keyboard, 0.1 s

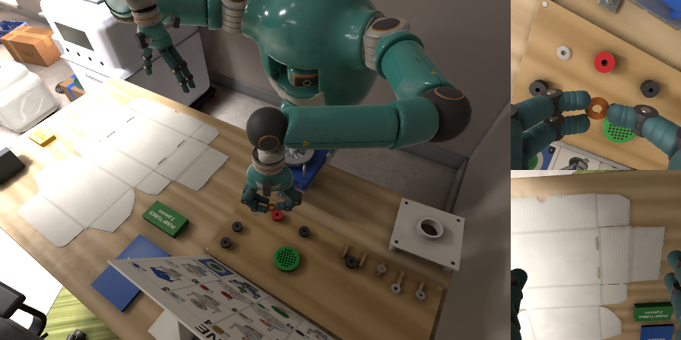R -262 449 709, 0 100 0, 83 0 -56, 126, tips 0 -75 146, 12 74 147, -12 74 147. L -4 580 375, -1 100 -1, 99 0 -17, 13, tips 0 18 130, 12 -12 131, -12 -12 131. Base. Camera 1406, -5 77 64, 100 7 0

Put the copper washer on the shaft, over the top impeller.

L> d6 r18 w16 e3 x13
